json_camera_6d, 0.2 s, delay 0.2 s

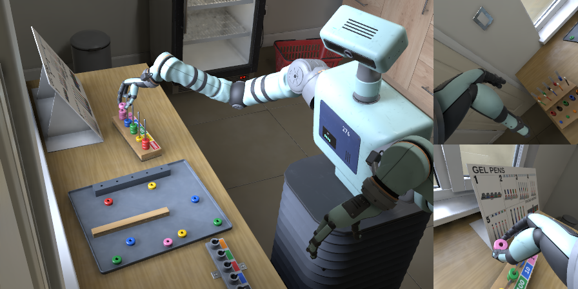R -307 -133 1694, -43 89 18, -72 -45 52, 12, tips 13 22 105, 13 55 105, 6 37 55. L 216 179 945, -6 78 62, 92 -20 34, 81, tips 13 10 103, 18 -89 104, 3 -90 105. Base. Camera 1137, 6 -78 -62
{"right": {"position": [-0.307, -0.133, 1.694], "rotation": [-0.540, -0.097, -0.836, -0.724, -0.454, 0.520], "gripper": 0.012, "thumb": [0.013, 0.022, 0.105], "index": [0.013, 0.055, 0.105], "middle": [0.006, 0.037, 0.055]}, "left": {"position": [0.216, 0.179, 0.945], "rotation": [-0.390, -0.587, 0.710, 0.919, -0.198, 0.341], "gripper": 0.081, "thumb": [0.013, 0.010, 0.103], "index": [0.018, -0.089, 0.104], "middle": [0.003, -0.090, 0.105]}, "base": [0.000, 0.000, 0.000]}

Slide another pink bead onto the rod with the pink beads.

{"right": {"position": [-0.328, -0.190, 1.768], "rotation": [-0.556, -0.108, -0.824, -0.700, -0.473, 0.534], "gripper": 0.000, "thumb": [0.014, 0.035, 0.101], "index": [0.015, 0.041, 0.101], "middle": [0.006, 0.037, 0.052]}, "left": {"position": [0.216, 0.179, 0.945], "rotation": [-0.390, -0.586, 0.710, 0.919, -0.199, 0.340], "gripper": 0.081, "thumb": [0.013, 0.010, 0.103], "index": [0.018, -0.089, 0.104], "middle": [0.003, -0.090, 0.105]}, "base": [0.000, 0.000, 0.000]}
